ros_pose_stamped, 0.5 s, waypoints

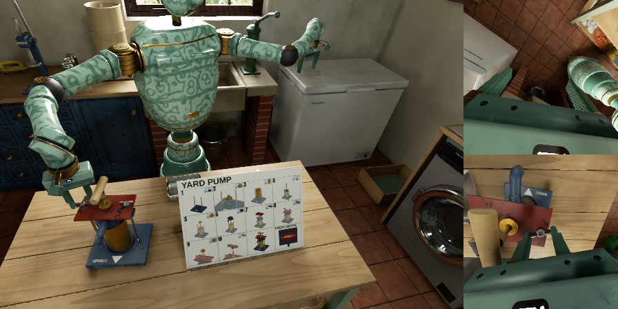R 472 -556 243, 1 1 -100, -17 -99 -1, 39. L 232 677 313, 0 0 -100, 0 -100 0, 110. Base. Camera 1117 -520 850, -60 48 -64, 59 80 4
right_pose: {position: {x: 0.4723, y: -0.5565, z: 0.2428}, orientation: {x: -0.996, y: 0.086, z: -0.006, w: 0.005}}
right_gripper: {position: 0.0387}
left_pose: {position: {x: 0.2317, y: 0.6773, z: 0.3133}, orientation: {x: -1.000, y: -0.001, z: 0.001, w: 0.000}}
left_gripper: {position: 0.1100}
base: {forward: 0.0000, left: 0.0000, turn_left: 0.000}

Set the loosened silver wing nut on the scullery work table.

right_pose: {position: {x: 0.4627, y: -0.5500, z: 0.2642}, orientation: {x: -0.995, y: -0.104, z: -0.009, w: 0.002}}
right_gripper: {position: 0.0004}
base: {forward: -0.0001, left: 0.0000, turn_left: 0.000}
